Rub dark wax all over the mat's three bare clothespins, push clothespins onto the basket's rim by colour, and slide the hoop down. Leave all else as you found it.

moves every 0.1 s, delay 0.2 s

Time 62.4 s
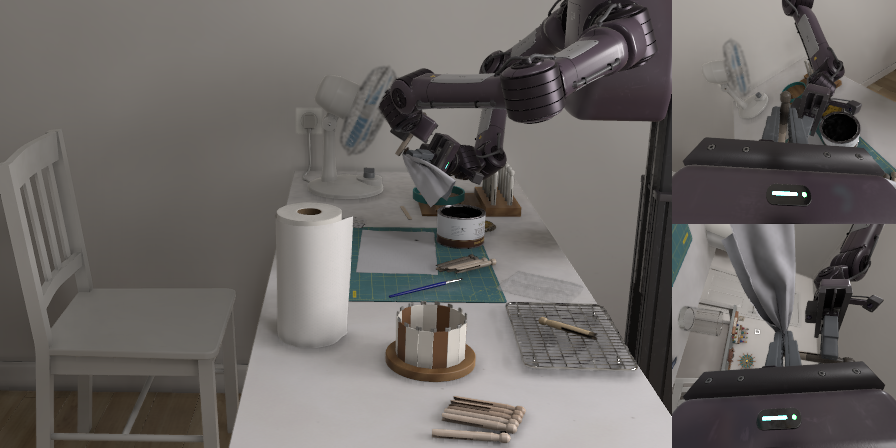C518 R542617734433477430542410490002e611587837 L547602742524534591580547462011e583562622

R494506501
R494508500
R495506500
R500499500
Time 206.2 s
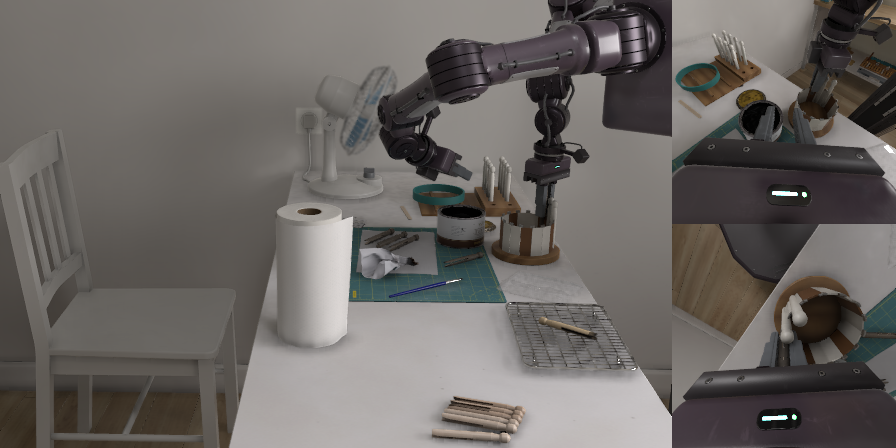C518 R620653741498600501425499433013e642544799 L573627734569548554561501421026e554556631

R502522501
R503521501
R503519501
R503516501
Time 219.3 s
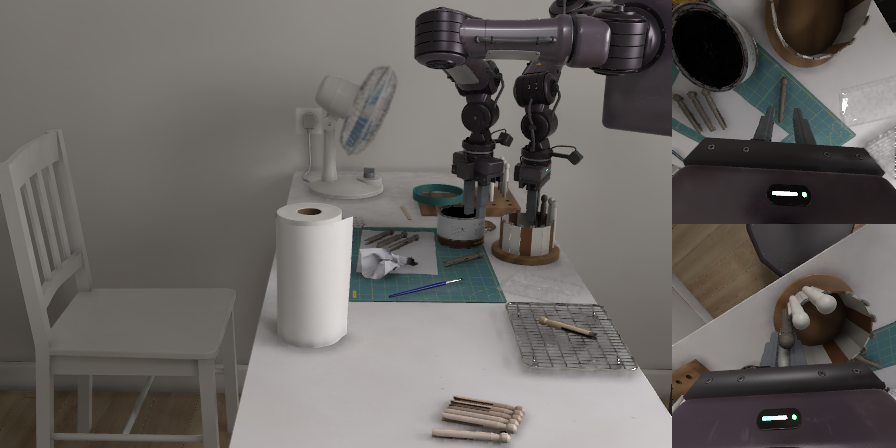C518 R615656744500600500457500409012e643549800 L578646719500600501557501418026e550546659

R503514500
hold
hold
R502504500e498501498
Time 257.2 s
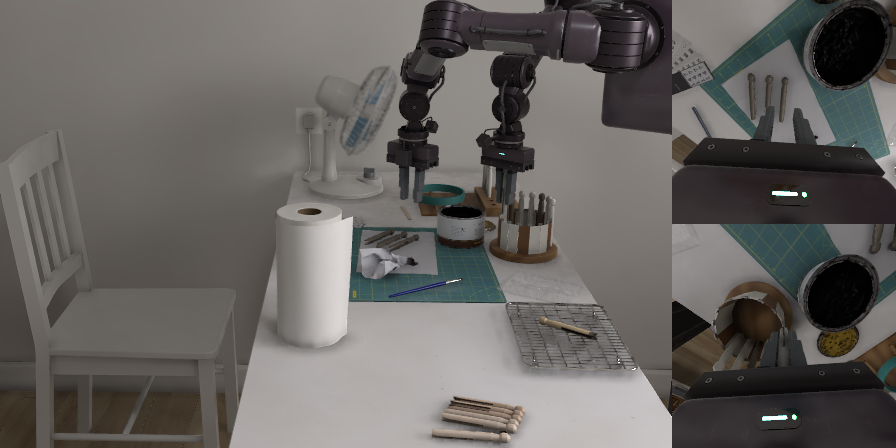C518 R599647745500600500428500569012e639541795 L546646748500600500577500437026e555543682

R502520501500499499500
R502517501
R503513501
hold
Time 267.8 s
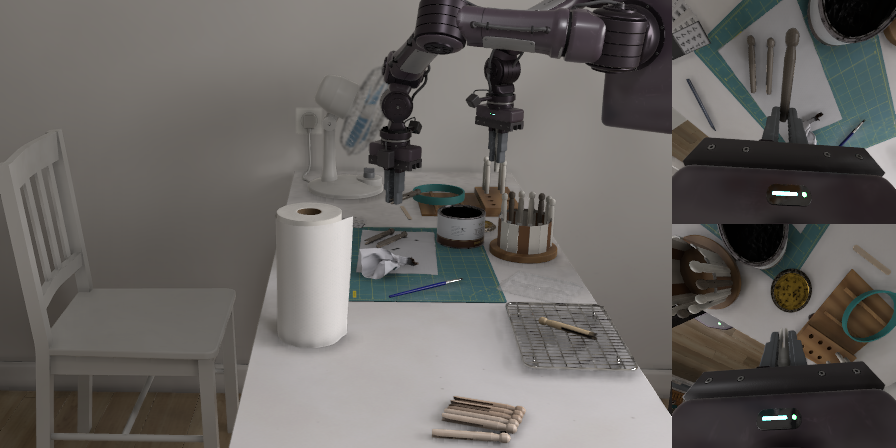C518 R600632780500600500435500576012e660530809 L535644736500600500577500436011e552540671

R496499447500481500500
R496499450499482501500
R497500455499483501500e475499476
R498500466500487500500
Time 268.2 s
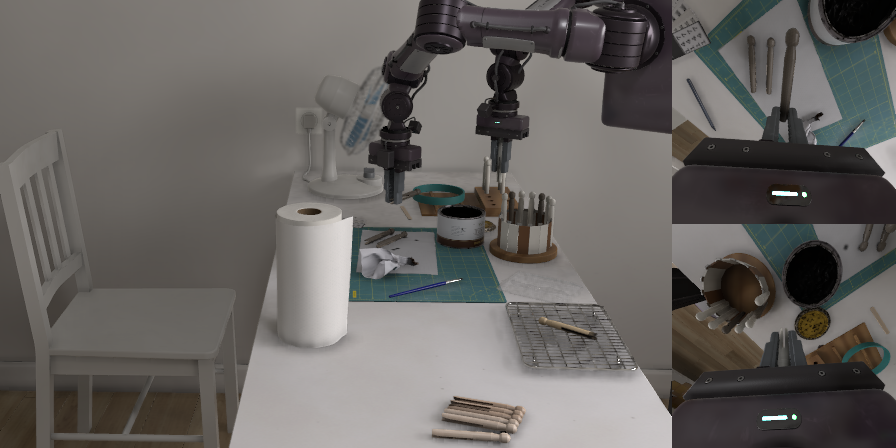C518 R597632756500600501415500552012e646530800 L535644736500600500577500436011e552540671

R499499478500492500500
R500499489500496500500
R501499497
R501499500
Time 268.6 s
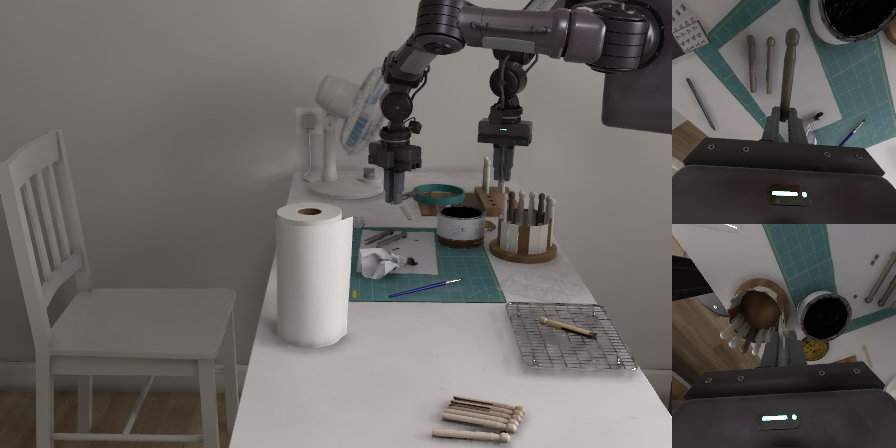C518 R596632740500600500406500534012e637529791 L535644735500600500577500436011e552540671

hold
hold
hold
L501499500
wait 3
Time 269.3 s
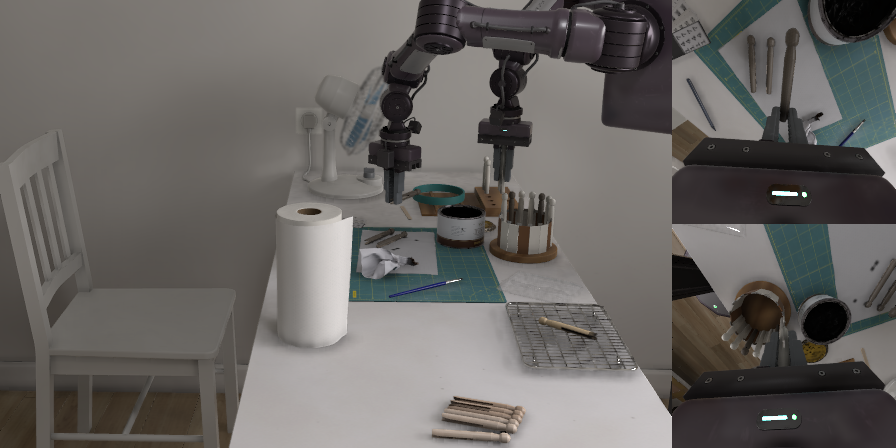C518 R595632739500600500406500533012e637529791 L535644736500600500577500436011e552540671

hold
hold
R502500501
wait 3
R501505500
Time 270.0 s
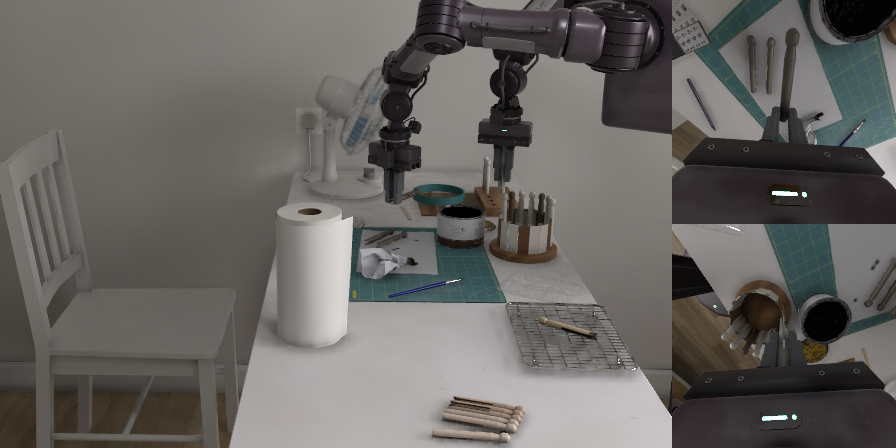C518 R595632740500600500406500533012e637529791 L535644736500600500577500436011e552540671

R501511500499499500500
R502520500
R502526500
R501524499
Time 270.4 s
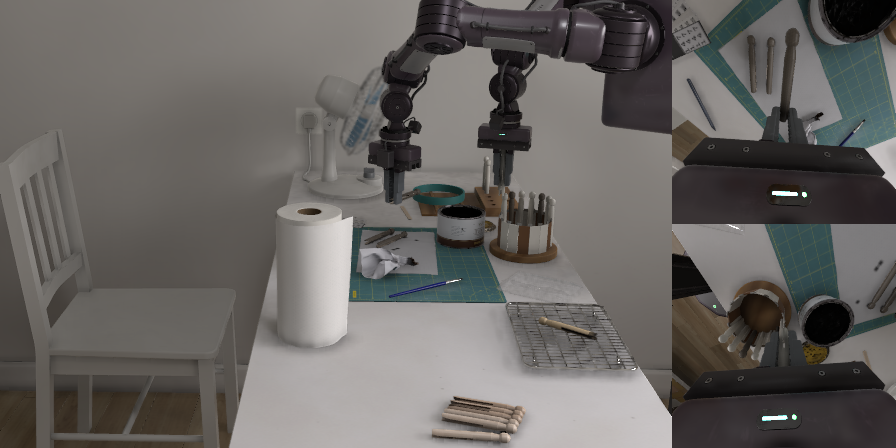C518 R595636740500600500405500533012e636531791 L535644736500600500577500436011e552540671

R501520500
R502515500
R503512501
R503517501
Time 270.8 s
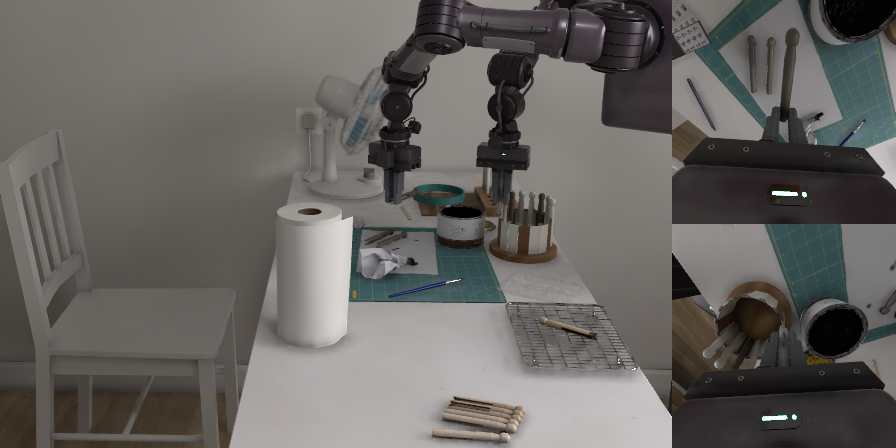C518 R595646739500600500405500533012e634538790 L535644736500600500577500436011e552540671

R503521501e496510496
R503519501e496510495
R503515501
R503511500
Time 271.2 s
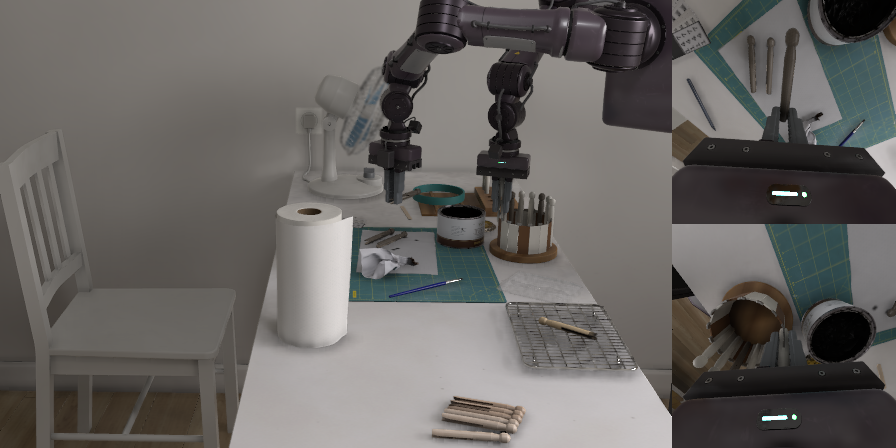C518 R596651740500600499405500532012e633540789 L535644736500600500577500436011e552540671

hold
hold
hold
R503508500
R502511499
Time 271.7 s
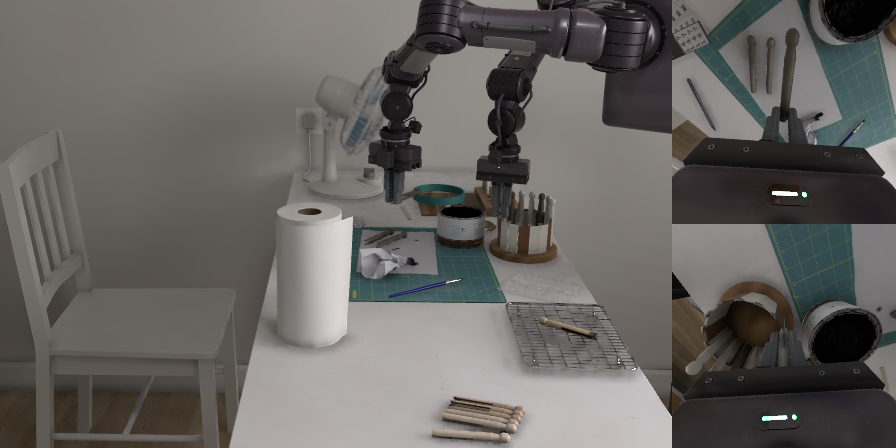C518 R596653740500600500405500533012e633542789 L535644736500600500577500436011e552540671

R502515499
R503519499
R503520500
R503519500
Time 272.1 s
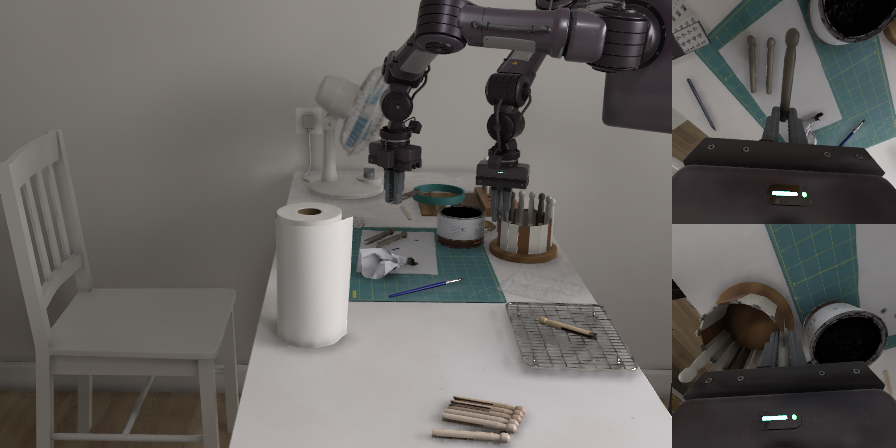C518 R595656739500600500405500533012e632544788 L535644736500600500577500436011e552540671

R503517500
R503514500
hold
R503509500
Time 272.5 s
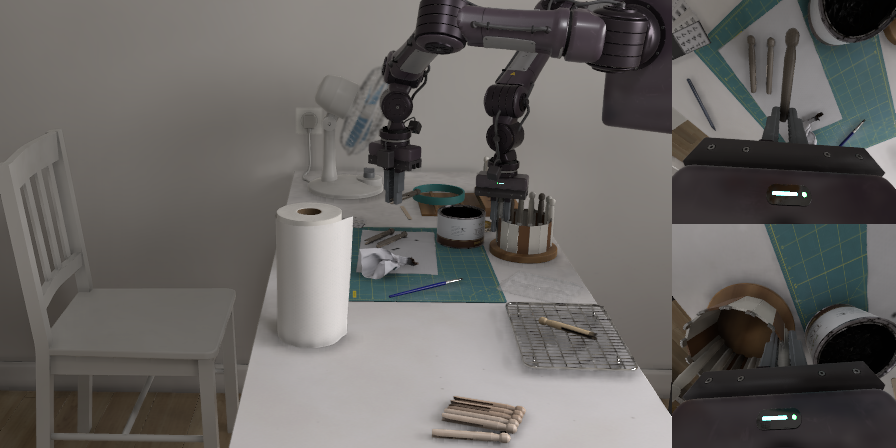C518 R595662739500600500405500533012e632548787 L535644736500600500577500436011e552540671

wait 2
R502504500500500500500
R501500500500500500510
R501499500500500500509
hold
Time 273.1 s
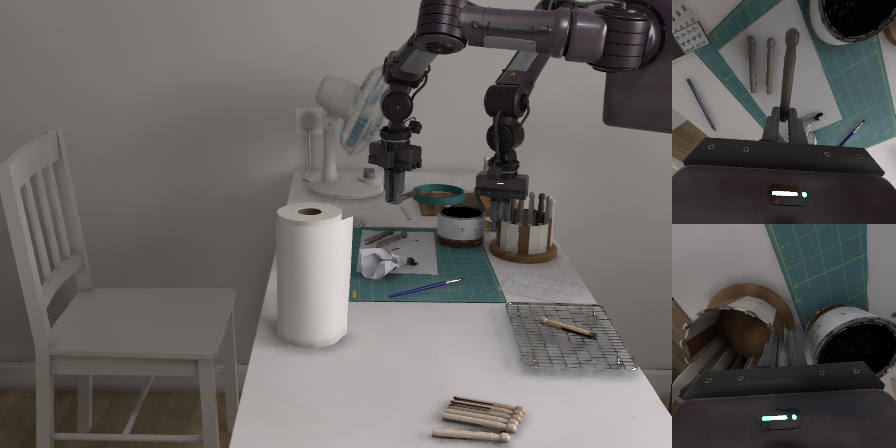C518 R595662739500600500405500533012e632548787 L535644736500600500577500436011e552540671

hold
R502498500
R502492500
R501482500e501488503
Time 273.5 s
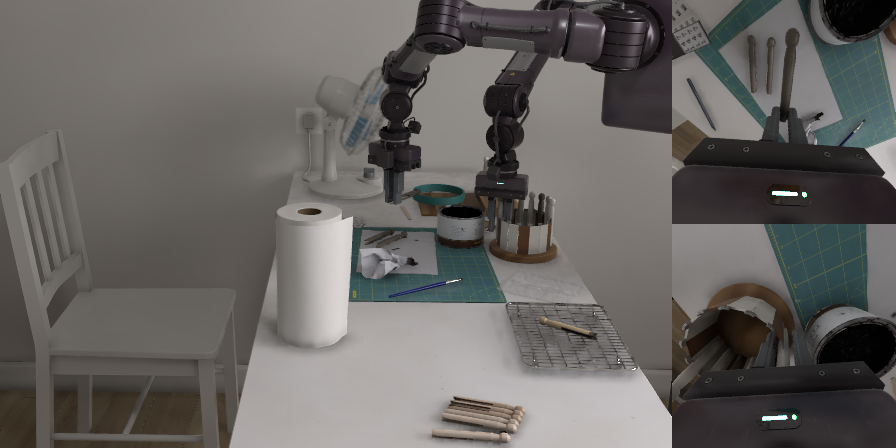C518 R595662739500600500405500533022e632548787 L535644736500600500577500436011e552540671

R501468500e503477504
R501457500 L503499500
R501454500500500501500 L508499500502501497500
R502458501499498502500 L515499501505502494500
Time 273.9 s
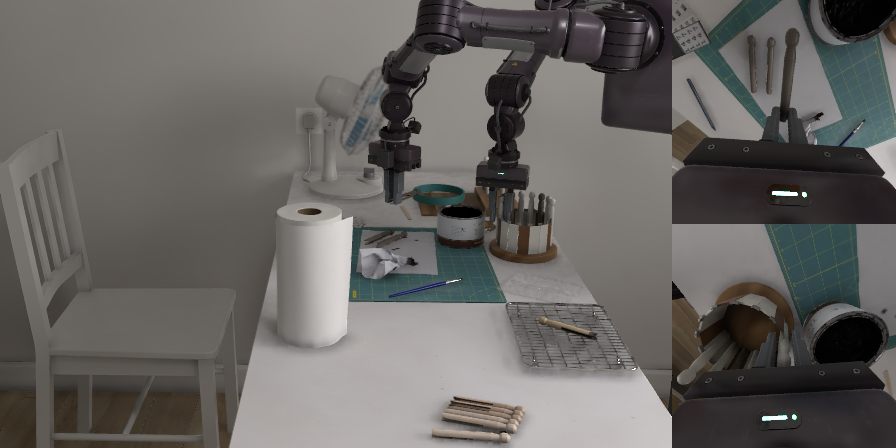C518 R595654739500600500405500532021e633542788 L535644736500600500577500436011e552540671

R501463505496493505500 L525496503510503488500
R500467508494487508500 L537494505515504482500
R499463513492480514500e543479531 L546493507519506478500
R499458516491475519500e558480536 L552491507522507476500e499517464
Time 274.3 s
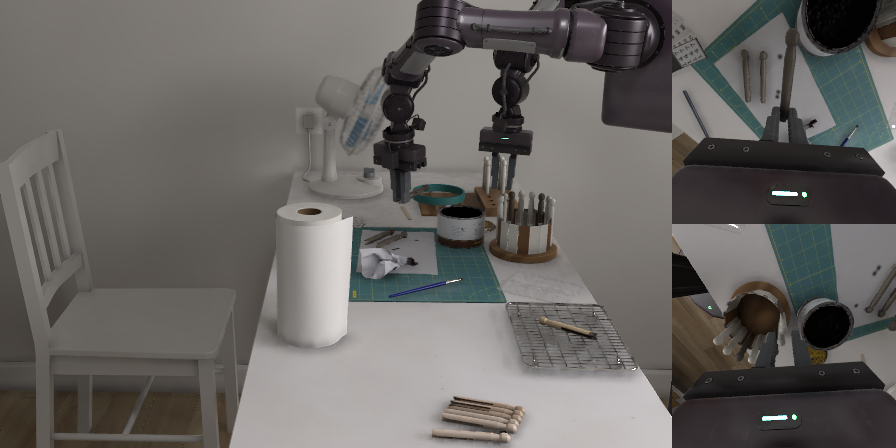C518 R595635740495600497404496528021e639531794 L541643736510599508575497434011e551541665

R500456517493475521500 L555489507523506476500
R501459515494478521500 L553487507524506476500
R500469511496483516500 L548488505523505478500
R500480508498489510500 L541489504521504480500
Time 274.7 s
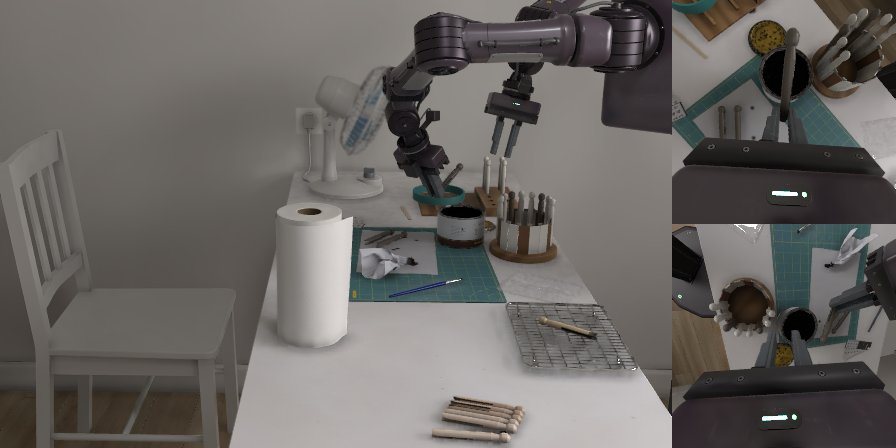C518 R595617747473594481404472496021e663523808 L563640739545583534567494426011e550548649

R499490504499495505500 L530492502516502485500
L519495501510501491500
R501500499500500500500 L510497500505501496500
L504499500
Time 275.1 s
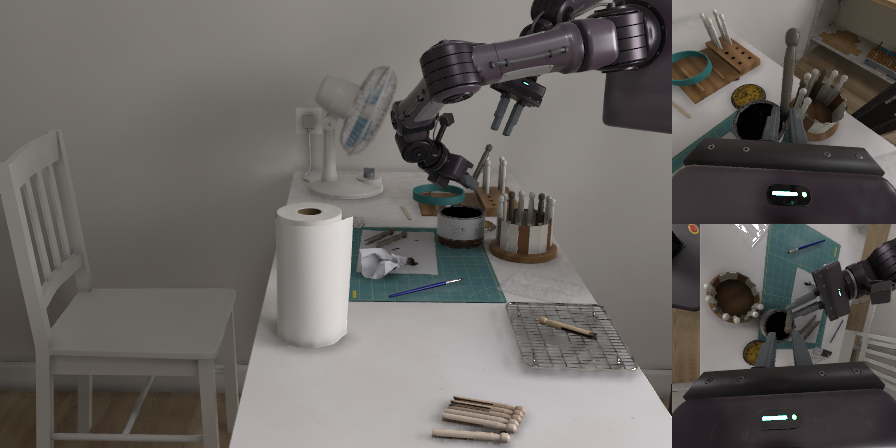C518 R594607751462588471413455481021e678524814 L581635741567553552561499421011e552558639

hold
hold
hold
R498506496501498501500
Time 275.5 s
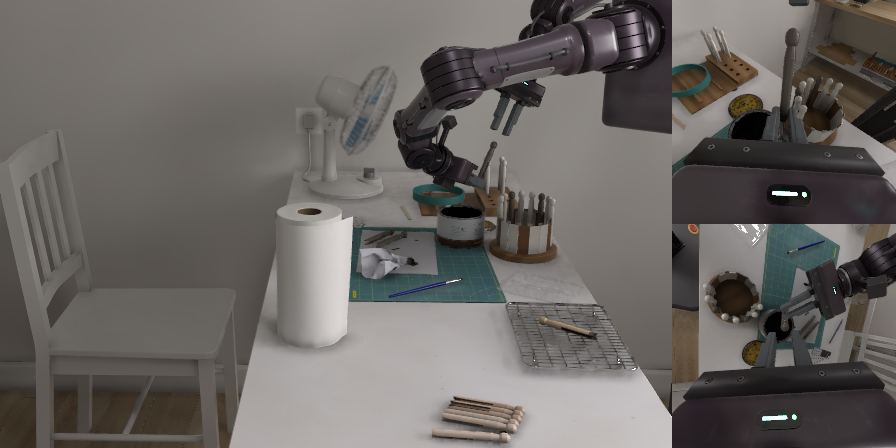C518 R594607750462588471413455480021e678524814 L583635742570548553561500420011e553560638

R494513493503496502500
R490520491502497501500e477505495
R488527490e474510495
R486532489e471516494
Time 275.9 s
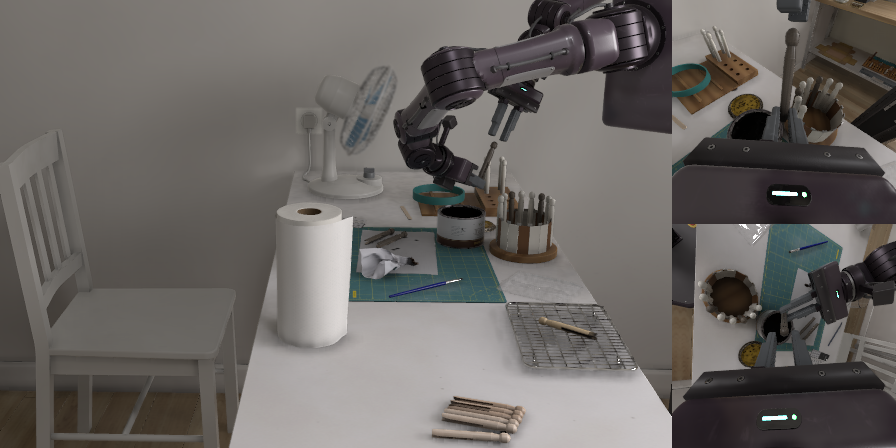C518 R592611748461588471414454476021e675525813 L583635742569548553561500421011e553560638

R486535488
R489530490
R492522493
R495512495
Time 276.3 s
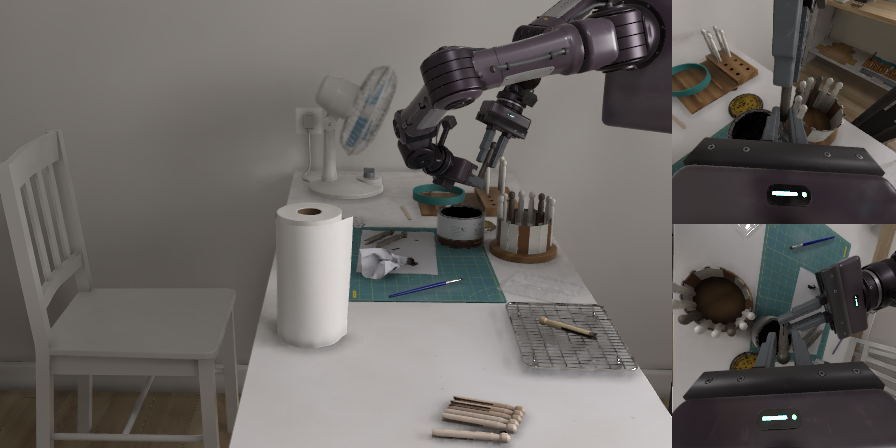C518 R586626743462588471414455476021e662531811 L583635742569548553561500421011e553560638

R499506497500500501479
hold
R501501500500500500500
hold
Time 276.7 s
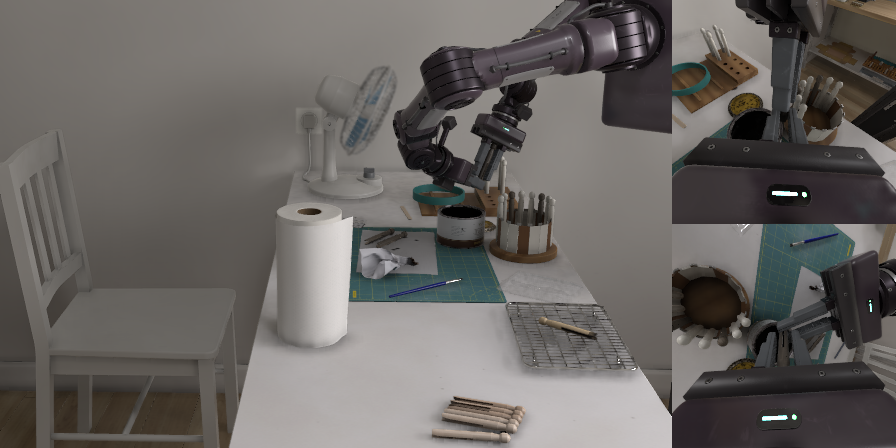C518 R583631742461588471414454476021e658535809 L583635741569549553561500421011e553560638

hold
hold
L503497501501500499515
hold
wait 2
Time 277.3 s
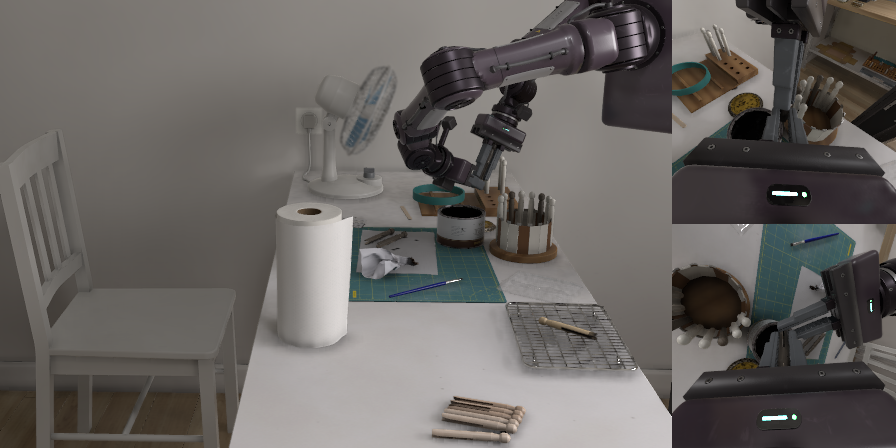C518 R583631742462588471414455476013e658536809 L583635741569549553561500421011e553560638

hold
hold
L500500499
L497497497
